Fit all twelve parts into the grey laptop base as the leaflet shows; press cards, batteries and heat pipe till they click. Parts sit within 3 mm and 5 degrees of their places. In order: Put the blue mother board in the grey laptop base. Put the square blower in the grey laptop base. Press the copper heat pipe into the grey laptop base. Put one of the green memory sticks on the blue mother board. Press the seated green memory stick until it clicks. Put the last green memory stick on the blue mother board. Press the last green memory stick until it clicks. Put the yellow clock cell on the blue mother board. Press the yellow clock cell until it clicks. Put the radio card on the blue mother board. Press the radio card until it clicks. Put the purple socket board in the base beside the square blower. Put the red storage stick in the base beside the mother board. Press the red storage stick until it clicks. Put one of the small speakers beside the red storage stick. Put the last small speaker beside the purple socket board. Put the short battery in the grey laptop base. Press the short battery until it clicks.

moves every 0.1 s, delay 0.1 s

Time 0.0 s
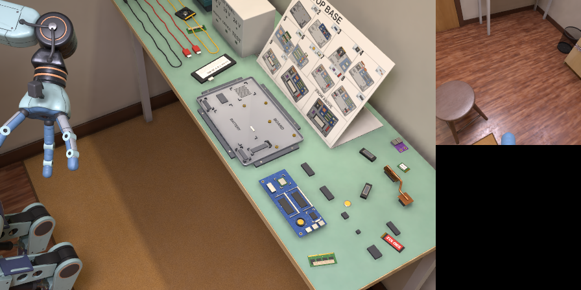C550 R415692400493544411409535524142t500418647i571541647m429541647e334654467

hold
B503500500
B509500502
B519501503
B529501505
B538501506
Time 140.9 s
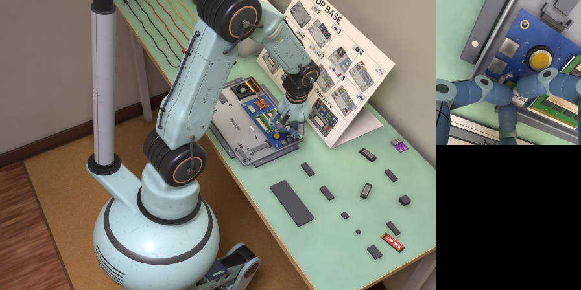C550 R549792504500600502451498587011t500495631i516508632m484508631e503661474

R500504500
R500503500
R500502500t500499500
hold
R500500500t500501499i495498497m505498497
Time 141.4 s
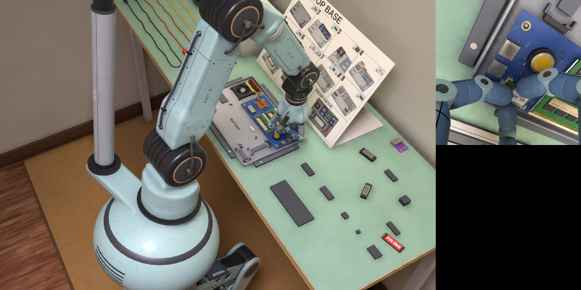C550 R549793504500600502451498587011t500495631i515508631m484508631e504662474

hold
hold
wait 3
Ri496499498m504499498
Rt500501500i499500500m501499500
Rt500499500i501501500m499501500
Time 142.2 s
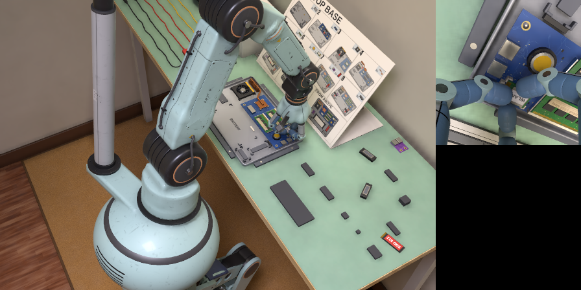C550 R549793504500600502451498587011t500495630i516508631m484508631e504662474

Rt500496500i503502500m497502500
Rt500494500i505503500m495503500
Rt500487502i504503501
Rt500488502i500501501m500501501
Rm502500501
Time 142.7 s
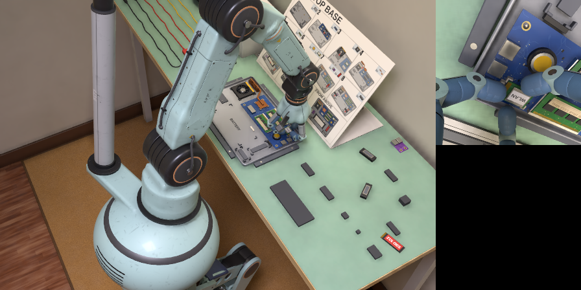C550 R549793504500600502451498587023t500487631i520510632m480510632e504662474

R500500500t500494502
R500497500t500495501
R500495501t500495501
R498496505t500498500
R495498508499500499500t500501500
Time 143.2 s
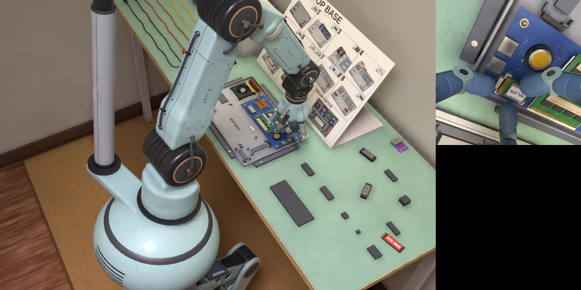C550 R549792504500600502451498587026t500478633i518510632m482510632e503661474

R496500507
R499500503499500500500
Rt500501500
hold
Rt500505500i496498500m504498500
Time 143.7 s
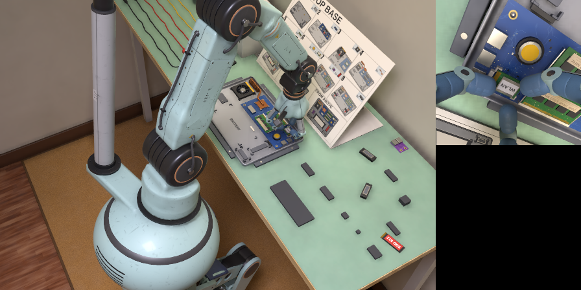C550 R548791507500600500451500587025t500479632i518510632m482510632e503661475

hold
Rm504498500
Rt500504500i496498500m504498500
Rt500504500i496498500m504498500
Rt500504500i496498500m504498500
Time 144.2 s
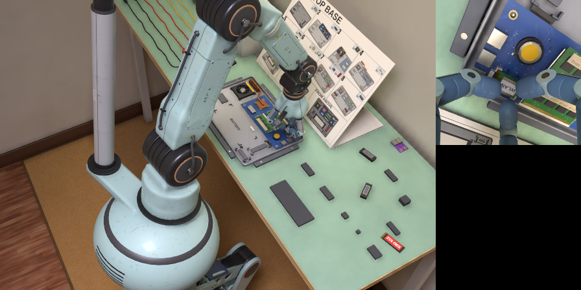C550 R548791507500600500451500587015t500485632i513508632m487508633e503661475

Rt500504500i496498500m504498500
Rt500502499i496498498m504498498
Rt500509494i488493491m513493490
R500503500t500504498i495497497m505497497
R500506500t500508495i490494492m511494492
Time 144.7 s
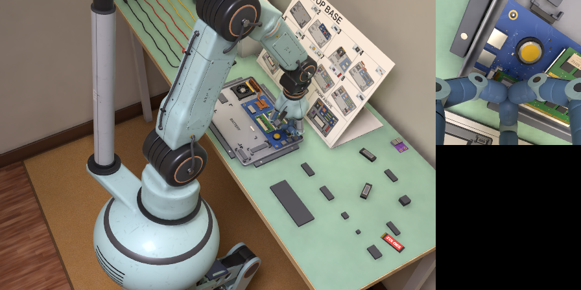C550 R548791507500600500451500587000t500492630i506503629m494504630e503661475

R500507500t500498502i501501502m499501502
R500506500t500498502i502502503m497501503
R500507500t500497503
R500510500m497502503
R500512500t500497504i502502503
